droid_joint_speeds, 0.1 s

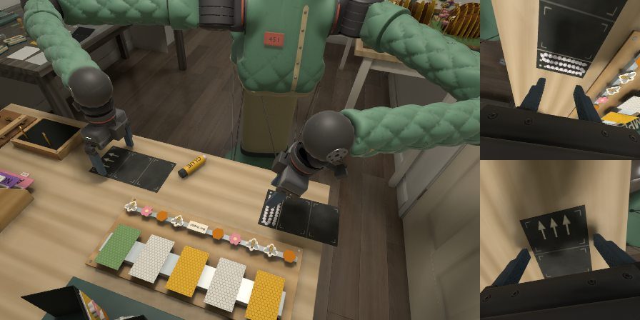R joints 116 85 -118 126 -92 85 149, 577 -489 26, 5 -1 -100, -95 31 -5, 110. L joints 88 29 -85 105 100 -77 -31, 713 -67 66, -9 -33 -94, 96 -27 0, 50. Torso joints 541. Camera 1097 -152 585, -68 0 -73, -2 100 3

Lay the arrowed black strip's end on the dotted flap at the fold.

[-0.09, 0.01, -0.03, 0.02, -0.08, -0.09, 0.02, 0.00, 0.00, 0.00, 0.00, 0.00, 0.00, 0.00, 0.00, 0.55, -0.001]
